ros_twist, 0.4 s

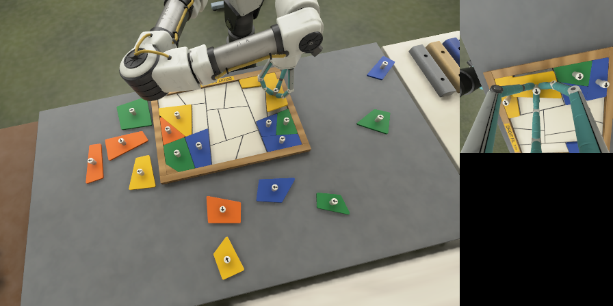R 426 -183 51, -1 -1 -100, 44 -90 0, 10, tips 0 -11 199, 10 6 199, -11 6 199. Base. Camera 743 -565 700, -33 20 -92, 58 81 -4

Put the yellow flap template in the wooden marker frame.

twist: {linear: {x: 0.001, y: 0.000, z: -0.008}, angular: {x: 0.00, y: 0.00, z: 0.00}}
gripper: {position: 0.000}
thumb: {thumb_x: 0.000, thumb_y: 0.000, thumb_z: 0.000}
index: {index_x: 0.000, index_y: 0.000, index_z: 0.000}
middle: {middle_x: 0.000, middle_y: 0.000, middle_z: 0.000}
cmd_vel: {linear: {x: 0.000, y: 0.000}, angular: {z: 0.000}}
